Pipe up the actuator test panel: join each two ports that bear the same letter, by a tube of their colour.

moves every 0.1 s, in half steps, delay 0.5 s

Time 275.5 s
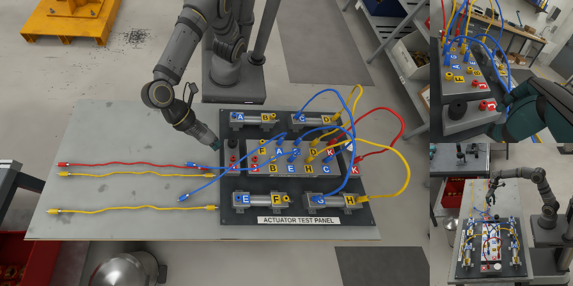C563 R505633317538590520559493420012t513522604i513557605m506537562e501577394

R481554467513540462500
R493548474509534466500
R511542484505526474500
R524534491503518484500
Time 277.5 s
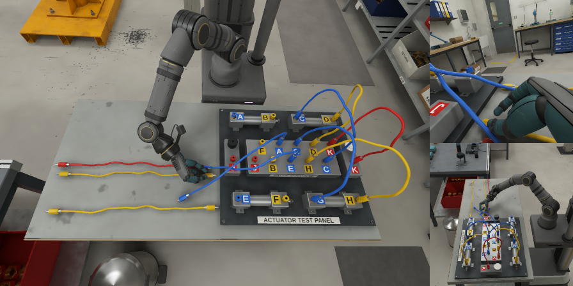C563 R502657302584554501501500400001t513529604i513549605m506537562e490590385

R501504470t498512496i501490496m500500497
R501504470
R499496478t496508497i501493497m500500498
R498488488t495491502i499509502m500499504
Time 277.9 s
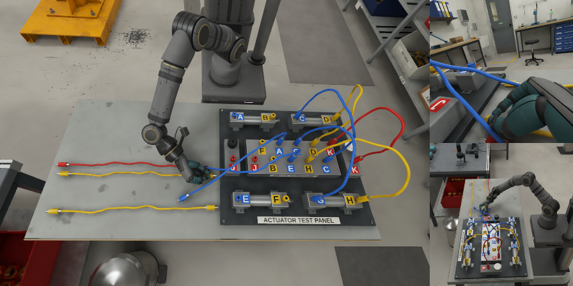C563 R504659301584554501501500400000t516532603i515544604m505537560e490591384

R488482496500500500500t496486502i499514502m500499504
R478482499i499512501
R468486499m500500502
R464488497
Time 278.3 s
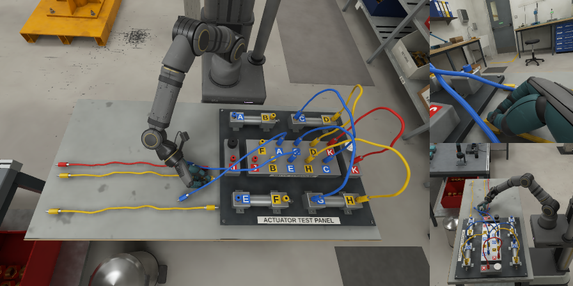C563 R504659296584554501502500400000t518536603i514543604m505537557e490594381

R468488497
R472490499m500501501
hold
R492498500
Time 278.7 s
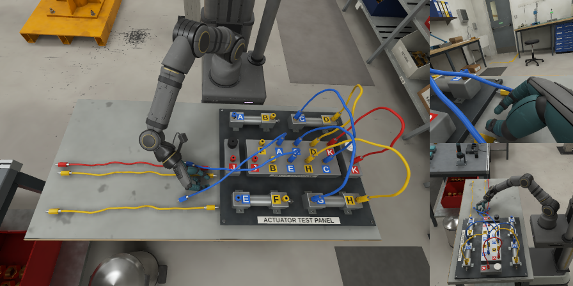C563 R502657296584554501502500400009t513524605i513555605m505536560e489594382

hold
hold
hold
R500500504504502502500
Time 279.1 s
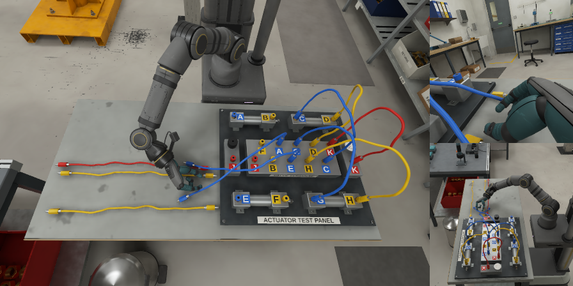C563 R496655295584554501502500400011t513522605i513556605m505536562e488595381

R502498512506502506500
R505498520512504510500
R507498528516504513500
R505498526516504513500
R505498520512502510500
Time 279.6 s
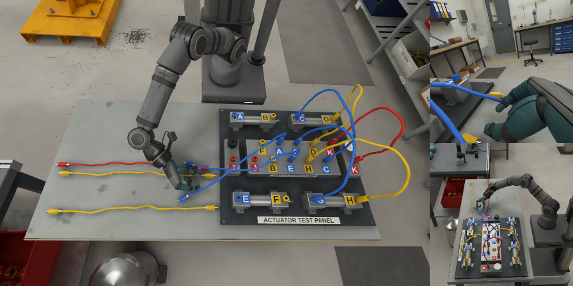C563 R496655295584554501502500400012t513522605i513556605m505537562e488595382

R502498512506502506500
hold
hold
hold
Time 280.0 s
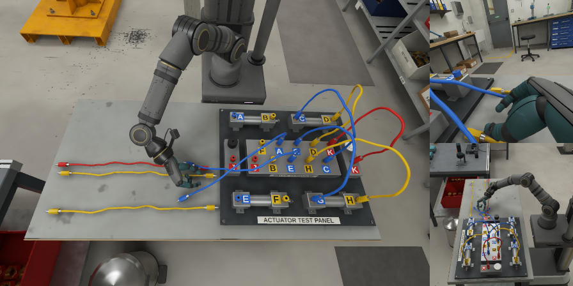C563 R497655299581559504499508400012t513522605i513556605m505537562e491590384

hold
R508502502496498500500t500504500i500498500
R516506503492498500500t500506500i500496500
R526508505486498499500
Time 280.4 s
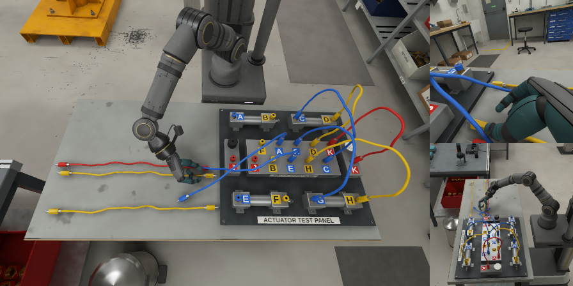C563 R497654301578562505497511401012t513522605i513556605m505537562e493588385

R532510505482498499500t500505500i500496500
R530514505486500499500t500504500i500496500
R524518503490500500500i500496500
R516520499496500500500t500506498i501495498
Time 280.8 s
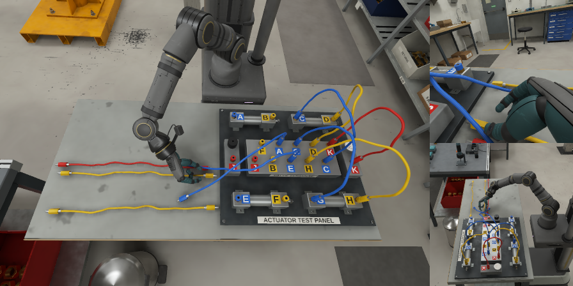C563 R498655301578562505498510401010t513524605i513555605m505537562e493587385

R510518498t499500500i500499500
R506512492t500506498i501495499
R504508488m500500498
R503504478t500507498i501494498m500500497
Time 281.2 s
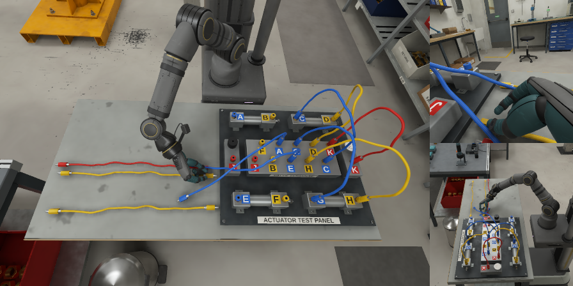C563 R503657302579562500499501400001t513530605i513551605m505537562e493586387

R501504472t499509497i501494497
R501504466t499510497i501493497m500500497
R501504466t499511496i501492497
R499498472t498512496i501491497m500500497
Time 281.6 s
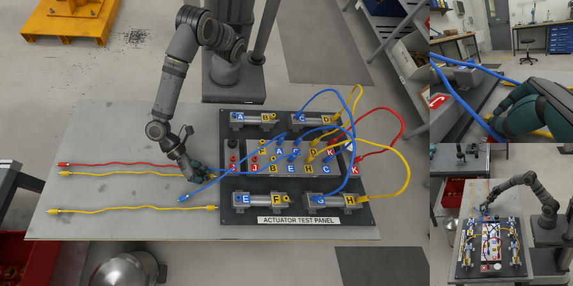C563 R504659301579562499499500400000t514532604i514547605m505537562e492587386

R499494480t498511496i501492497
R492488488t496505498i500498499m500499500
R484484495t496495500i499506501m500499503
R472480497t497487501i499512501m500499504
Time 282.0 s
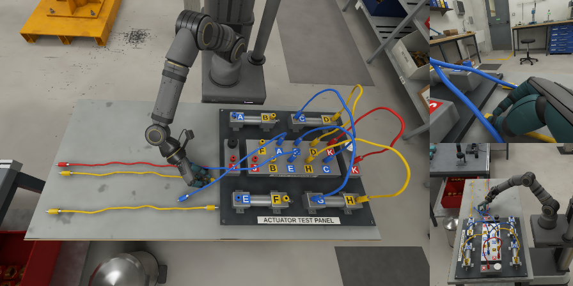C563 R504659297579562499499500400000t516532604i514546604m505537559e492590383

R466480497t498488501i499511501m500499503
R466484499i499507501m500500502
R472486499
R482490501m500501501
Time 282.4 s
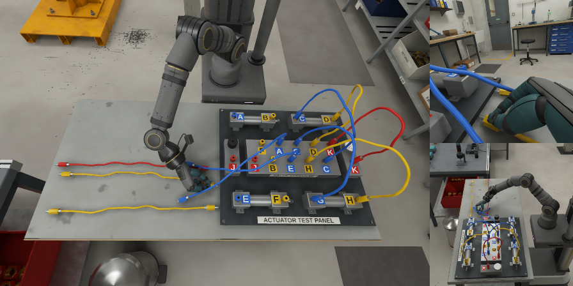C563 R504658294579562499499500400000t515535603i514545604m505536557e492591382

Rm500501501
hold
hold
R512508502500508500500
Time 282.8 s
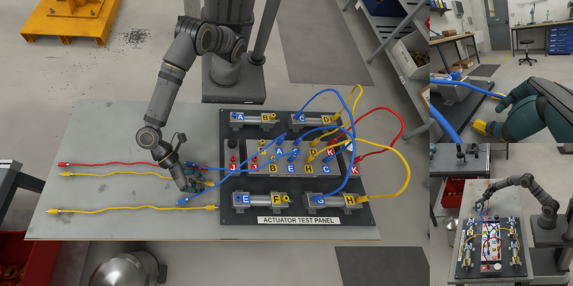C563 R498655293579562499499500400010t513523604i513556605m506535561e491592382

R526516505500516500500
R542528508500522500500
R548534510498524500500
R540532507500518500500
